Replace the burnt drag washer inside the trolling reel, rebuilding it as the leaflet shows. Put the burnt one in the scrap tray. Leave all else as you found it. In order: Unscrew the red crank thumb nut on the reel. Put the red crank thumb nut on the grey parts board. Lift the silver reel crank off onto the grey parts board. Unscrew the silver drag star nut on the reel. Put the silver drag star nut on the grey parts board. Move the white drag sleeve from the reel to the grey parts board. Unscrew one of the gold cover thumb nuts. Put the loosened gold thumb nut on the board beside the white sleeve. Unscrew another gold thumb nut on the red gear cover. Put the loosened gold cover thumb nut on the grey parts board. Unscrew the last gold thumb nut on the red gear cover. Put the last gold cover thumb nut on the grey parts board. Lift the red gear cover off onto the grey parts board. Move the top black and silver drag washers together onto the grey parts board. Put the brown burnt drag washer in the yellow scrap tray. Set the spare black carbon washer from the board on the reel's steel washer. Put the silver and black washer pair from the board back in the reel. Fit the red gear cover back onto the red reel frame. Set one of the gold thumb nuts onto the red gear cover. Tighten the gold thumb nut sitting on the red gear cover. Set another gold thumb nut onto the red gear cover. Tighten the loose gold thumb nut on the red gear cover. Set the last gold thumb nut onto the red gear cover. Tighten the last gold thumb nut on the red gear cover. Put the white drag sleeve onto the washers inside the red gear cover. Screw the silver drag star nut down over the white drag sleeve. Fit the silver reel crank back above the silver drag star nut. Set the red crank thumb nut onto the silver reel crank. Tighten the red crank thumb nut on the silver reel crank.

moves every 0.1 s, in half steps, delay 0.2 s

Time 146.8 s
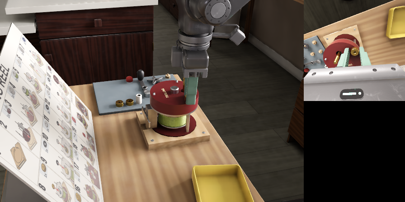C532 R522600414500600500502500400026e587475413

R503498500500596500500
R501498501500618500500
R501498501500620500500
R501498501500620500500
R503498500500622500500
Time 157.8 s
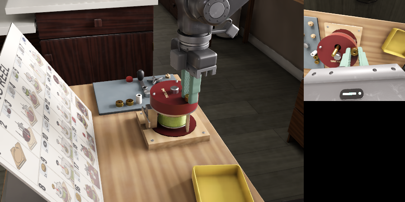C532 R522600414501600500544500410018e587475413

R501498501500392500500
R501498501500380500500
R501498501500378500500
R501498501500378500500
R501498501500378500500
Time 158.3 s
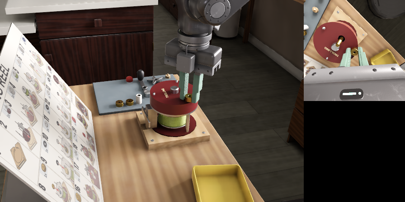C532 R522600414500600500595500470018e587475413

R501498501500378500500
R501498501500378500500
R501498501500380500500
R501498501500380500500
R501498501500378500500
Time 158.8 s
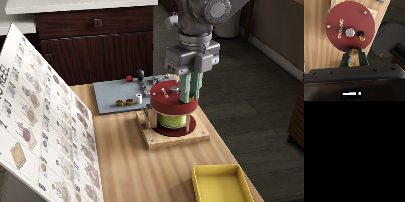C532 R522600414500600500568500573018e587475413

R501498501500378500500
R501498501500378500500
R501498501500378500500
R501498501500378500500
R501498501500378500500
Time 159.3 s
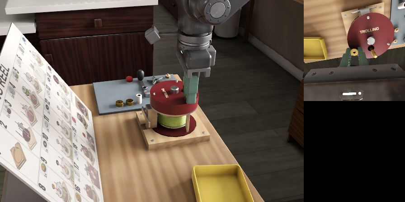C532 R522600414500600500475500597018e587475413

R501498501500378500500
R501498501500378500500
R501498501500378500500
R501498501500378500500
R501498501500378500500
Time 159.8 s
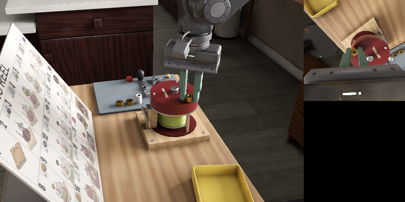C532 R522600414500600500400500508018e587475413

R501498501500380500500
R501498501500380500500
R501498501500378500500
R501498501500378500500
R501498501500404500500
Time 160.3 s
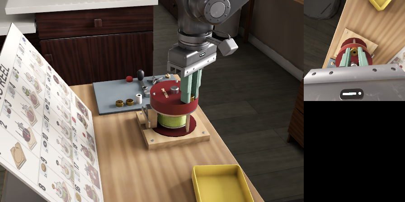C532 R522600414500600500450500414018e587475413

R501498501500452500500
hold
hold
R501498501500500500510
R501498501500500500508
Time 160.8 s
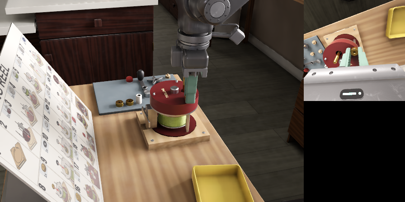C532 R522600414500600500502500400018e587475413

hold
hold
R503500500500510500500
R503500500500550500500
R504498501500594500500
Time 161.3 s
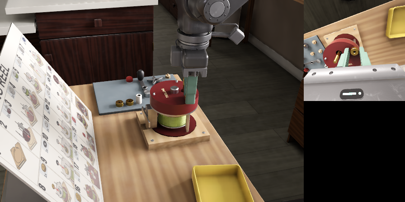C532 R522600414500600500500500400026e587475413

R504498501500616500500
R503498500500622500500
R501498501500622500500
R501498501500622500500
R501498501500622500500
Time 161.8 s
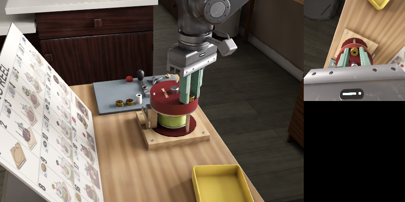C532 R522600414500600500422500437026e587475413

R503498500500622500500
R503498500500622500500
R503498500500620500500
R501500501500620500500
R501500501500622500500
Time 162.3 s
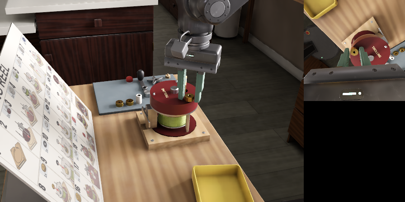C532 R522600414500600500415500553026e587475413

R501498501500622500500
R503498500500622500500
R503498500500622500500
R504498501500622500500
R503498503500622500500
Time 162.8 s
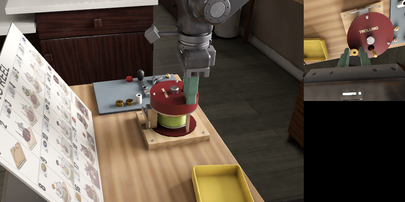C532 R522600414500600500511500599026e587475413

R501498501500622500500
R501498501500620500500
R503498500500620500500
R503498500499622501500
R503500500499622501500
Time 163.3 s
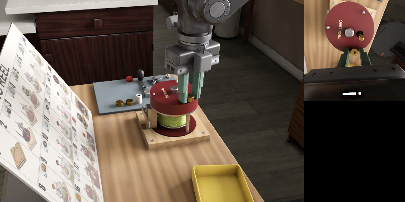C532 R522600414500600500594499533026e587475413

R501500501500622500500
R501498501500622500500
R501498501500622500500
R503498500500612500500
R503498500500572500500
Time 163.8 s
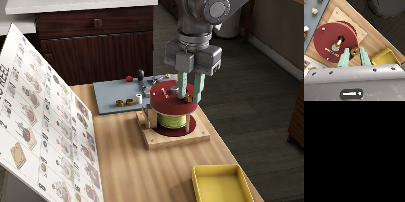C532 R522600414500600500570500429026e587475413

hold
hold
hold
R501498501500500500474
hold
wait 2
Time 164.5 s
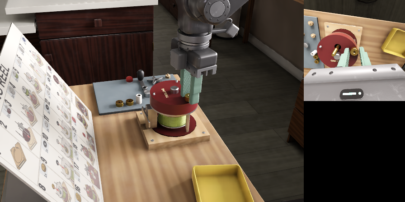C532 R522600414500600500545500411026e587475413

hold
hold
R503500500501474501500
R501500501500426500500
R501498501500390500500
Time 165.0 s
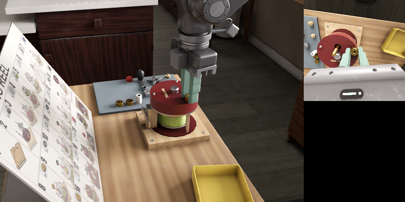C532 R522600414500600500551500414020e587475413

R501500501500380500500
R501498501500378500500
R501498501500378500500
R501498501500378500500
R501500501500378500500
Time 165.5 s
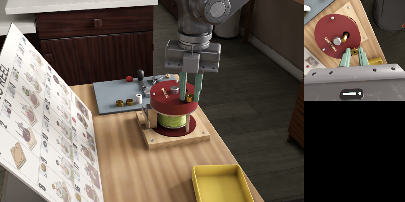C532 R522600414500600500600500503019e587475413

R501500501500378500500
R501500501500378500500
R501498501500378500500
R501500501500378500500
R501500501500380500500
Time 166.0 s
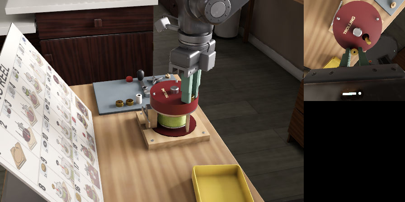C532 R522600414500600500540500592019e587475413

R501500501500380500500
R501498501500378500500
R501498501500378500500
R501498501500378500500
R503500500500378500500
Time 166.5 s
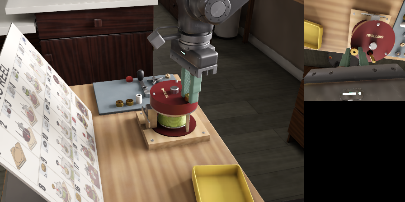C532 R522600414500600500435500576019e587475413

R503500500500378500500
R503498500500378500500
R503498500500378500500
R503500500500378500500
R503500500500378500500
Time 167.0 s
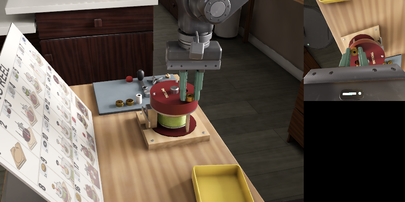C532 R522600414500600500401500485019e587475413

R503498500500378500500
R503498500500378500500
R503500500500380500500
R503500500500406500500
R503500500500452500500
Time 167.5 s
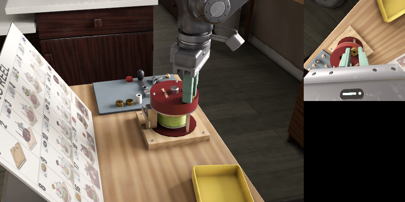C532 R522600414500600500471500404019e587475413

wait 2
R503500500500500500510
R503500500500500500506
hold
R503500500500502500500
hold
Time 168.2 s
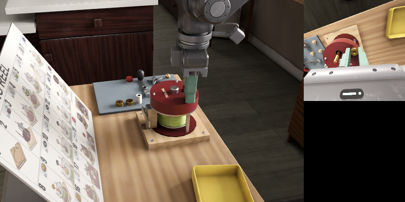C532 R522600414500600500503500400019e587475413

R501498501
R501498501500508500500
R501498501500548500500
R501498501500590500500
R503498503500612500500
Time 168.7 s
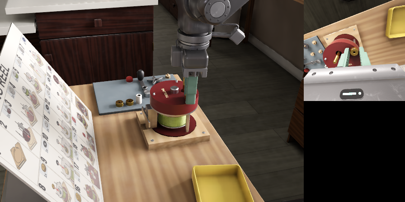C532 R522600414500600500496500400025e587475413

R504498501500616500500
R503498500500616500500
R501498501501616501500
R501498501501616501500
R503498500500616500500
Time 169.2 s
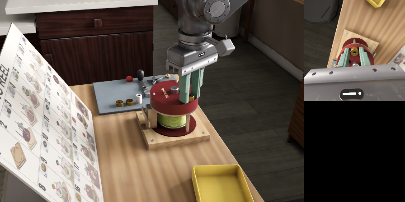C532 R522600414500600500412500452025e587475413

R503498500500616500500
R501500501500616500500
R501500501500616500500
R501498501500608500500
R503498500500568500500
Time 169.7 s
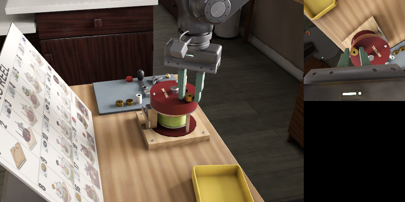C532 R522600414500600500416500554025e587475413

R503498500499526501500
hold
R503498503500500500500
R501498501500498500474
hold
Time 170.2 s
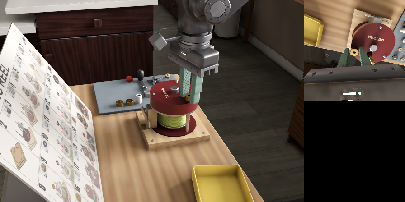C532 R522600414500600500445500583025e587475413

R503498500500500500500
hold
hold
hold
R503498500500492500500
R503498500500452500500
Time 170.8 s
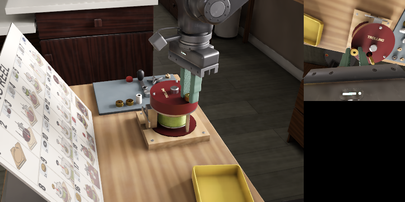C532 R522600414500600500444500583019e587475413

R503498500500410500500
R501498501500390500500
R501498501500384500500
R501498501500384500500
R501498501500384500500
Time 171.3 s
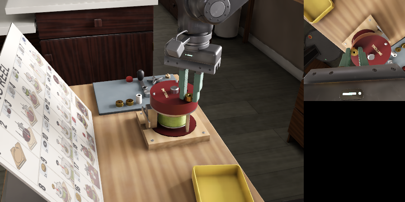C532 R522600414500600500402500521019e587475413

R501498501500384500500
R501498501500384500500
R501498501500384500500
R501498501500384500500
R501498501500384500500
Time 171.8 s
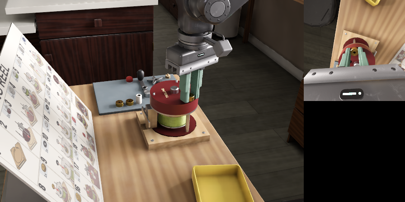C532 R522600414500600500434500425019e587475413

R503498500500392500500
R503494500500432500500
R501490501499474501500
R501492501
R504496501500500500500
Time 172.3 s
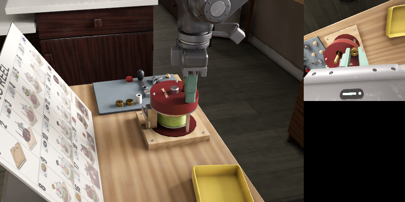C532 R522599414500600500502500400019e587475413

R503498500
hold
hold
R501498501500500500507
hold
hold
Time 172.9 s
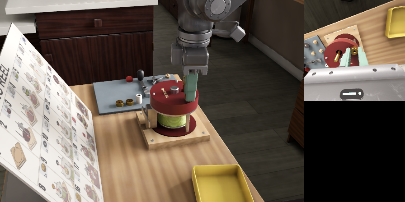C532 R522599414500600500502500400018e588475413

hold
R503498500499508501500
R503500500500548500500
R503504503500592500500
R501506501500614500500
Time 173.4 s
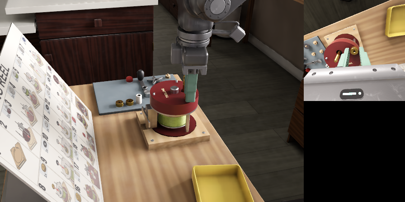C532 R522599414500600500496500400025e588475413

R503504500500612500500
R503502500500572500500
hold
hold
hold
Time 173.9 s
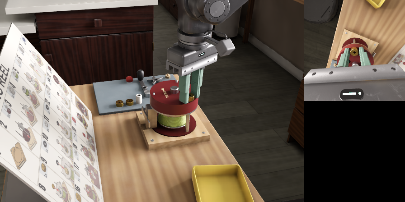C532 R522600414500600500424500435025e587475413

R501498501500500500475
hold
hold
hold
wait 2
R503498500501474501500
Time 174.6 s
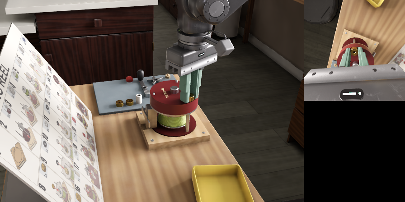C532 R522600414500600500424500435019e587475413

R503498500500426500500
R503498500500394500500
R501498501500384500500
R504496501500408500500
R504490501499454501500
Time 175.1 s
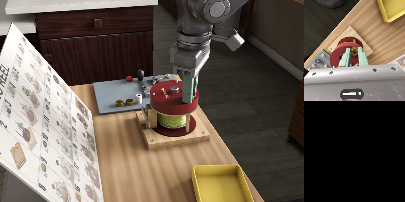C532 R522600414500600500481501402018e587475413

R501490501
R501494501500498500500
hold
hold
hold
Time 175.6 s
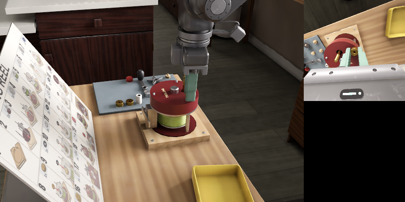C532 R522599414500600500502500400018e588475413

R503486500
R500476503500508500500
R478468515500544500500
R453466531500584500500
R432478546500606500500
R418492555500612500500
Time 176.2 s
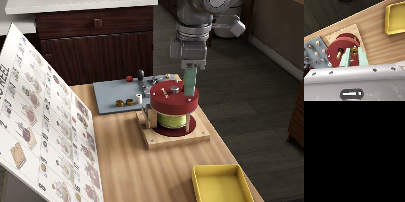C532 R519594416500600500480500402019e588474415

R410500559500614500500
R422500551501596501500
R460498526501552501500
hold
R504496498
